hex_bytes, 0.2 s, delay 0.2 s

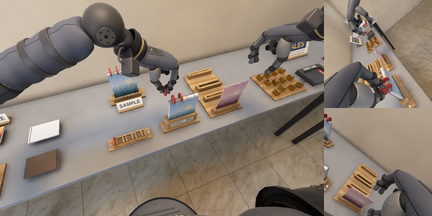R 287 283 371, 0 100 1, -36 0 93, 40, tips 15 19 125, 24 75 126, 6 74 125, -10 40 66, -21 39 60. L 8 326 318, 6 100 2, -93 6 -35, 0, tips 15 -39 124, 24 -53 126, 7 -54 125, -10 -42 56, -22 -41 51. Base. Camera 554, 0 80 60, 100 0 0

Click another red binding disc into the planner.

80080080080080080095C8008008008008008008008008008008008008008008008006B4870800800800FFF800800800800800800800800800800800800800800800800800800
